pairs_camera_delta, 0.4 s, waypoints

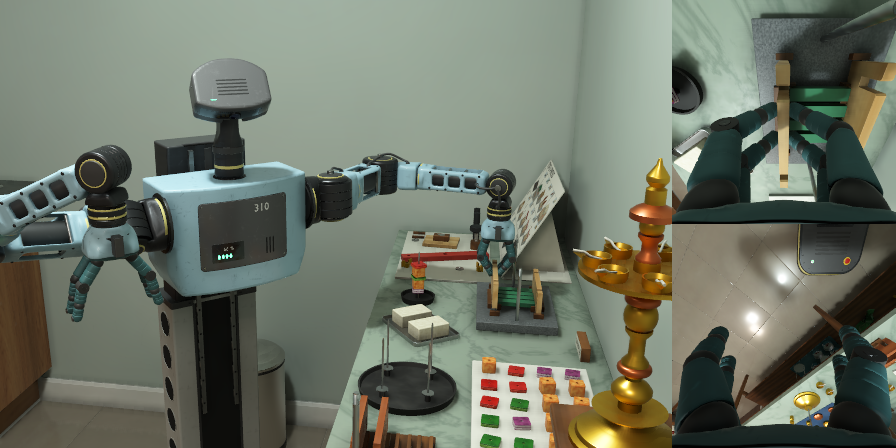R -359 126 1247, 0 96 29, 85 -15 50, 112, tips 19 -66 131, 19 66 131, -19 66 131, -19 -66 131. L 405 113 1945, 0 96 29, 98 6 -18, 5, tips 19 10 130, 19 -11 130, -19 -11 131, -19 10 130. Base. Camera 776, 0 -96 -29

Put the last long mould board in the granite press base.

R: position x=+0 y=+0 z=+0 rotation rx=+0.1 ry=+0.0 rz=+0.0 | L: position x=+2 y=+3 z=+0 grip=-5 thumb thumb_x=+0 thumb_y=-23 thumb_z=-13 index index_x=+0 index_y=+38 index_z=-29 middle middle_x=+0 middle_y=+40 middle_z=-30 ring ring_x=+0 ring_y=-37 ring_z=-28 | base forward=+0 left=+0 turn_left=+0.0
